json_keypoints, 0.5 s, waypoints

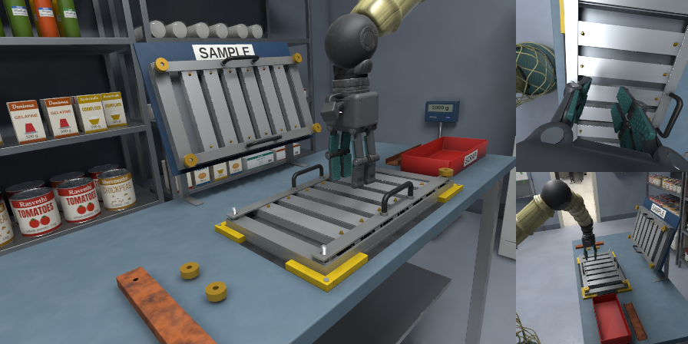R 715 -88 105, 0 -1 -100, 85 -52 0, 46. Base. Camera 577 499 295, 48 -83 -29, -87 -48 -8
{"arm": {"points": [715.4, -86.9, 224.9, 687.0, -71.0, 104.8, 743.0, -105.4, 105.0]}, "base": [0.0, 0.0, 0.000]}

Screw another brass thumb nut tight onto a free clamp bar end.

{"arm": {"points": [822.2, 67.1, 210.1, 794.8, 84.2, 90.0, 850.7, 49.8, 90.2]}}
